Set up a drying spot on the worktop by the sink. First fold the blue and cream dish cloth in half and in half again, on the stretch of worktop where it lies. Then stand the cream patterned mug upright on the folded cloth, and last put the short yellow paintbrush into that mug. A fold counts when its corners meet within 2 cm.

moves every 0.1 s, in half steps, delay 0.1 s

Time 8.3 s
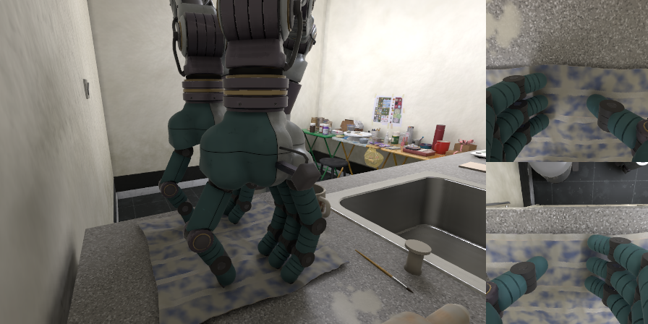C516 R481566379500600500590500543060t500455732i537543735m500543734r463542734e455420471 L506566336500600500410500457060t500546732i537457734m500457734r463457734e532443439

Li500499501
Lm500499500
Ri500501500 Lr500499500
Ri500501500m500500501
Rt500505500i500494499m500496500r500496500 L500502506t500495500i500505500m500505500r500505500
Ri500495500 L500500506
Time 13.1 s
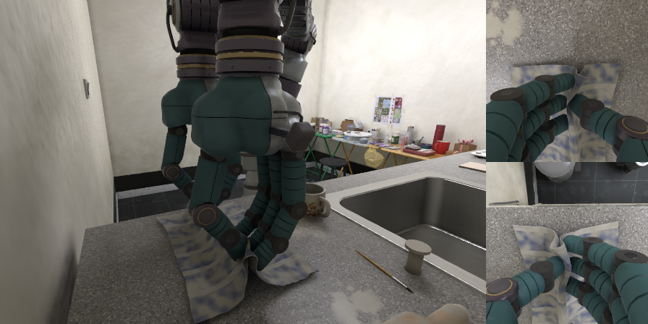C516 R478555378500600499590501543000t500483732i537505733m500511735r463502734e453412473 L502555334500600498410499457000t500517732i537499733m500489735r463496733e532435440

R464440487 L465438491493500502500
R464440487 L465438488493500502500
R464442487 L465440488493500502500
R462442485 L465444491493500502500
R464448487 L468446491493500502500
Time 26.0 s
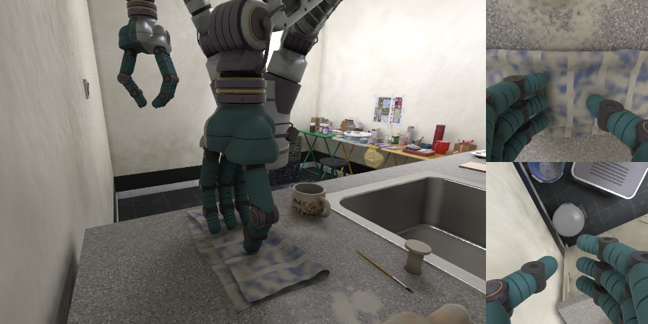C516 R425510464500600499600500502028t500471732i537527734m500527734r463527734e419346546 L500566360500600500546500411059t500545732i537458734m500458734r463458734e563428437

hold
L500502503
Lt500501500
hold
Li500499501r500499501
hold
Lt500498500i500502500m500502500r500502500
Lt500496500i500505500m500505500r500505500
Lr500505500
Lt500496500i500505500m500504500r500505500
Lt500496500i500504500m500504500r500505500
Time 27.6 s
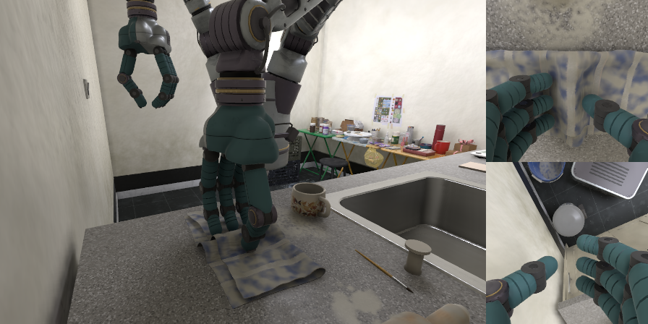C516 R424510464500600500600500502028t500471732i537527734m500527734r463527734e419346546 L500566360500600500546500411043t500538731i537466734m500467734r463468734e563428437

Lt500496500i500503500m500504500r500505500
Lt500496500i500503500m500504500r500505500
L502504504t500496501i500503501m500504501r500505500
Li500503501m500504501r500505500
L502502504t500496500i500503500m500504500r500505500
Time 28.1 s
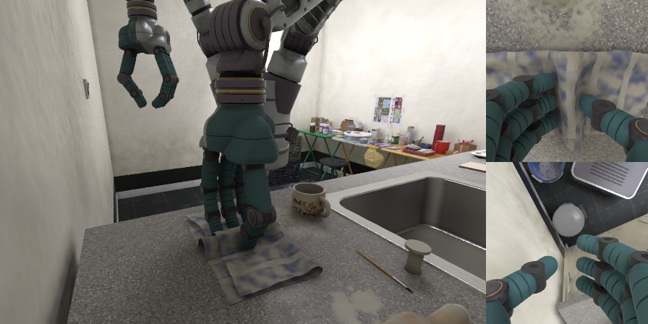C516 R424510464500600500600500502028t500471732i537527734m500527734r463527734e419346546 L500566360500600500546500411032t500533731i537471734m500473734r463475734e563428437

Lt500495500i500504500m500505500r500505500
Lt500495500i500504500m500505500r500505500
Lt500495500i500504500m500505500r500505500
Lt500495500i500504500m500505500r500505500
Lt500495500i500504500m500505500r500505500
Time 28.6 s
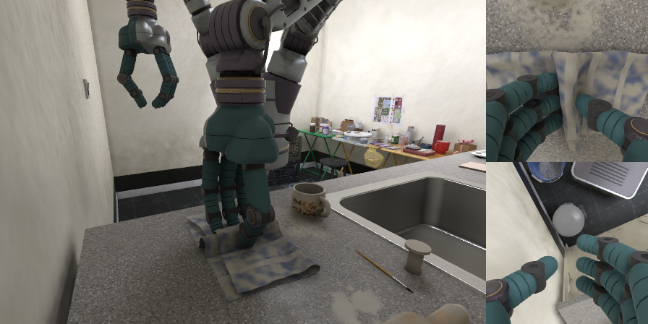C516 R424510464500600500600500502028t500471732i537527734m500527734r463527734e419346546 L500566360500600499546500411020t500527732i537476734m500479735r463482734e563428437

Lt500496500i500504500m500505500r500505500
L502504504t500496500i500504500m500505500r500505500
Lt500496500i500504500m500505500r500505500
Lt500496500m500505500r500505500
L502502504t500496500i500503500m500505500r500505500
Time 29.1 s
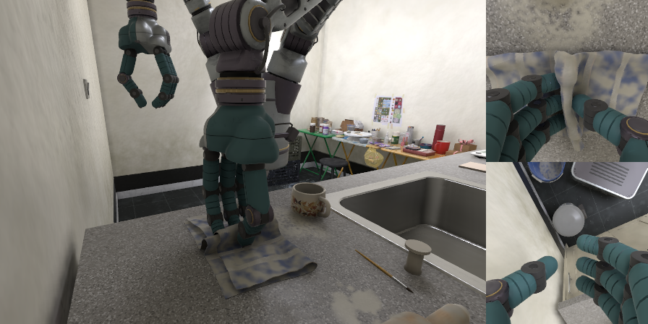C516 R424510464500600499600500502028t500471732i537527734m500527734r463527734e419346546 L500566360500600499546499411007t500521731i537482734m500486734r463489734e563428437

Lt500496501i500503501m500505500r500504500
Li500503501m500505500r500503500
L500504506t500501500i500504501m500501500
Li500505500
L502504504i500506500
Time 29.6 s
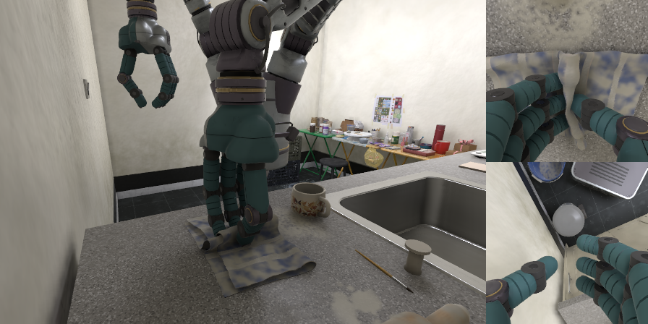C516 R424510464500600499600500502028t500471732i537527734m500527734r463527734e419346546 L500566360500600499546499411001t500519733i537487735m500489735r463495735e563427437

Li500506500
Li500505500
Lt500497499i500500499m500503499r500502499
Lt500493498i500501499m500504499r500503499
L502502504t500491497i500502498m500506498r500505498
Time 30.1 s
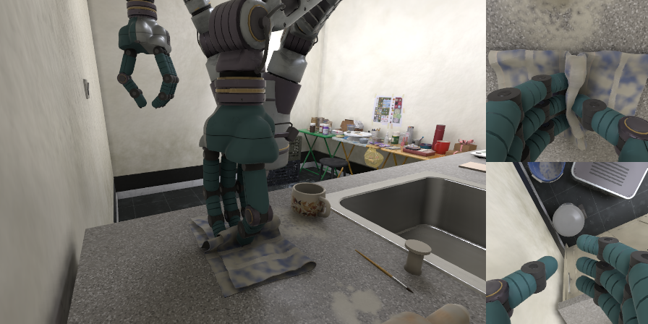C516 R424510464500600500600500502028t500471732i537527734m500527734r463527734e419346546 L500566360500600500546500411002t500520732i537494734m500490735r463495734e563428437

Li500502499
hold
hold
hold
L502490501
L503480503
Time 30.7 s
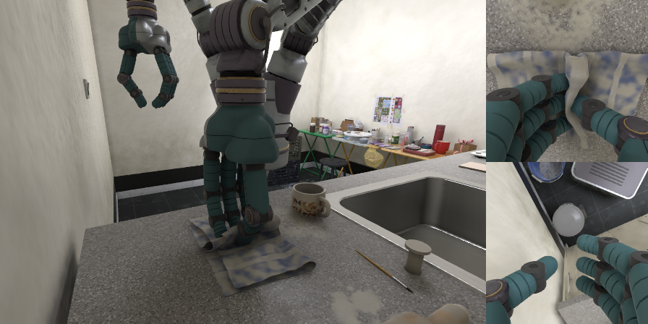C516 R424510464500600500600500502028t500471732i537527734m500527734r463527734e419346546 L500566360500600499546500411001t500519732i537495733m500489735r463499733e563428437

L503468500t500492497
L503462500
L503460500
L502468501
L503480500
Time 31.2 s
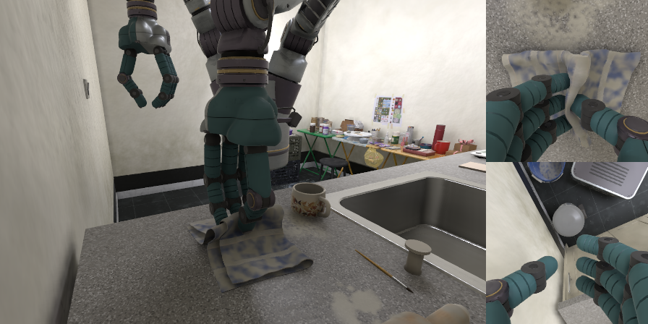C516 R424510464500600500600500502028t500471732i537527734m500527734r463527734e419346546 L501558359500600499546500411001t500518732i537495733m500489735r463500733e565423438

hold
L502498501
hold
hold
hold
L503480497
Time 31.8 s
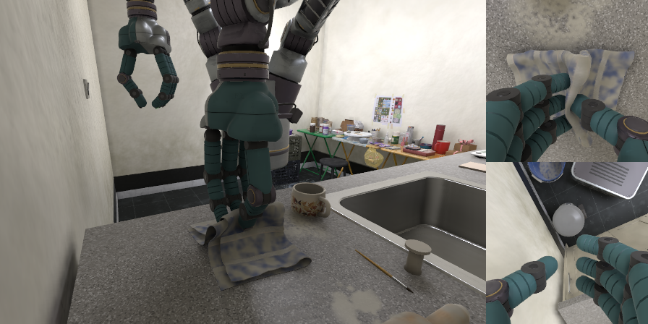C516 R424510464500600500600500502028t500471732i537527734m500527734r463527734e419346546 L501557359500600500546500411001t500518732i537495733m500489735r463500733e565422438

L505464491
L509448487
L510442485
L512436481
L510434480
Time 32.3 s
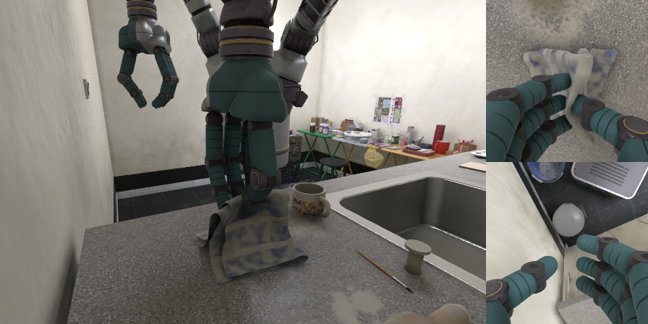C516 R424510464500600500600500502028t500471732i537527734m500527734r463527734e419346546 L503548356500600500546500411001t500518732i537495733m500489735r463500733e565418439

L509438484
L509442484
L509452487
L505464491
L501482498
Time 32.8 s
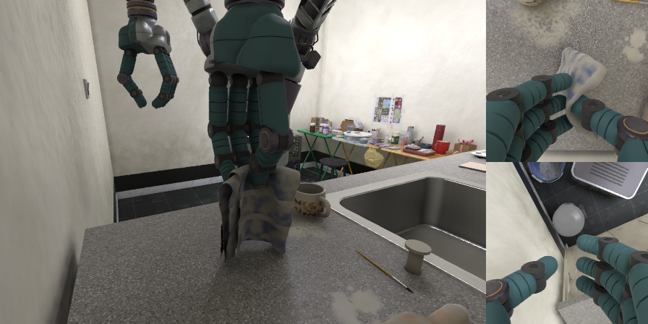C516 R424510464500600500600500502028t500471732i537527734m500527734r463527734e419346546 L505533350499600500546500411001t500518732i537495733m500489735r463500733e565413441

hold
L500498503
hold
hold
hold
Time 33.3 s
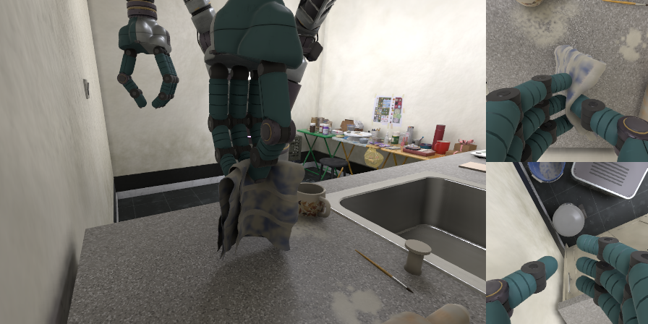C516 R424510464500600500600500502028t500471732i537527734m500527734r463527734e419346546 L505531350500600500546500411001t500518732i537495733m500489735r463500733e564413441

hold
hold
hold
hold
hold
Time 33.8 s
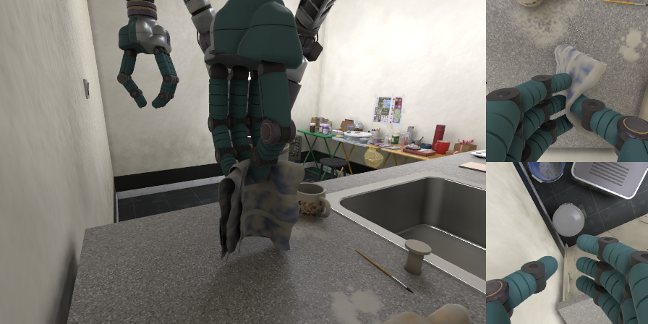C516 R424510464500600500600500502028t500471732i537527734m500527734r463527734e419346546 L505531350500600500546500411001t500518732i537495733m500489735r463500733e564413441

hold
hold
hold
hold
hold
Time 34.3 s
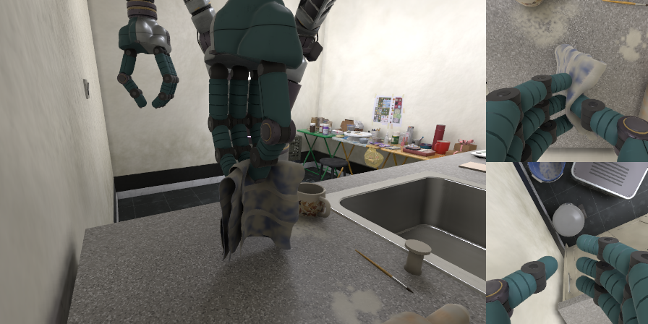C516 R424510464500600500600500502028t500471732i537527734m500527734r463527734e419346546 L505531350500600500546500411001t500518732i537495733m500489735r463500733e564413441

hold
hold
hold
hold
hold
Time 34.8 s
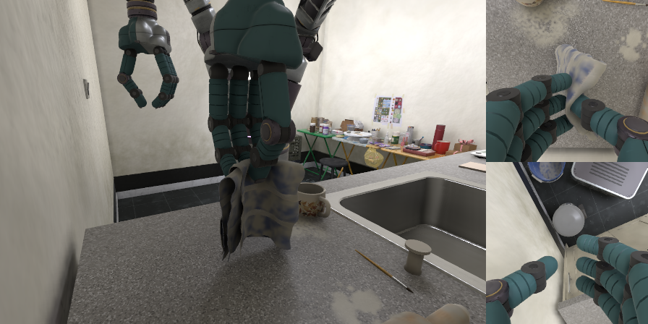C516 R424510464500600500600500502028t500471732i537527734m500527734r463527734e419346546 L505531350500600500546500411001t500518732i537495733m500489735r463500733e564413441

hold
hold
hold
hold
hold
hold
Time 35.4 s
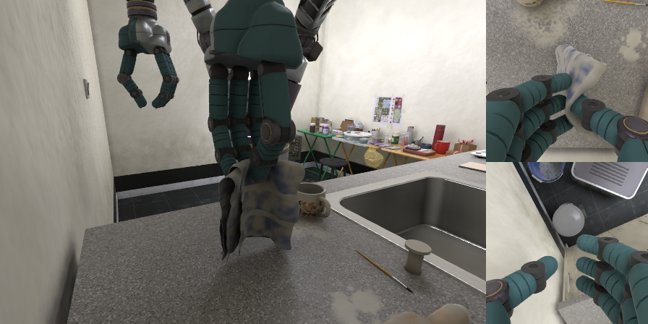C516 R424510464500600500600500502028t500471732i537527734m500527734r463527734e419346546 L505531350500600500546500411001t500518732i537495733m500489735r463500733e564413441

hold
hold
L494502516497500497500
L485508532495500496500e503494503
L476516545491500495500e506480508
L476522551488500495500
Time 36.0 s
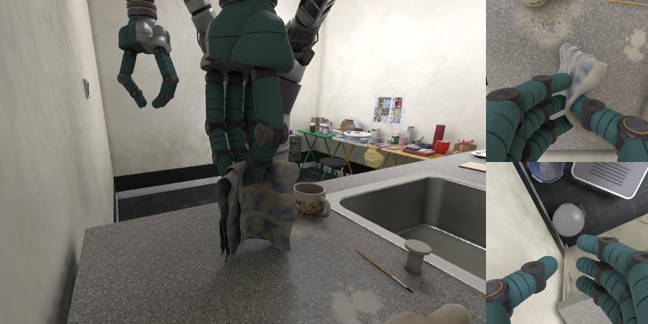C516 R424510464500600500600500502028t500471732i537527734m500527734r463527734e419346546 L503533354502600497546497411001t500518732i537495733m500489735r463500733e565411441

L474528554487502494500
L474532554484502491500
L473536551482500490500t500492497
L475538550481500488500
L476542548479500487500
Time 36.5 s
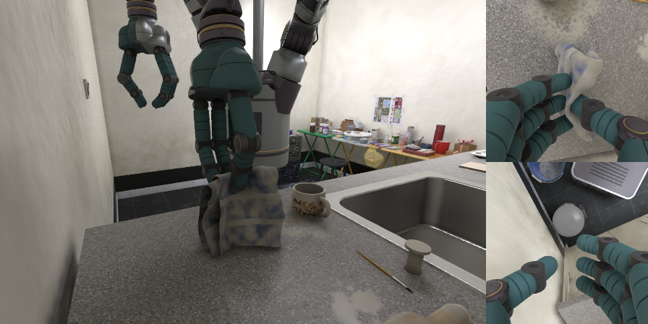C516 R424510464500600500600500502028t500471732i537527734m500527734r463527734e419346546 L497543367510598481545479413001t500518732i537495733m500489735r463500733e562400446

L476544548478500489500
L477544547478500489500
L479542545478500489500e422508506
L481536539482500490500e434516503
L485530535490500494500
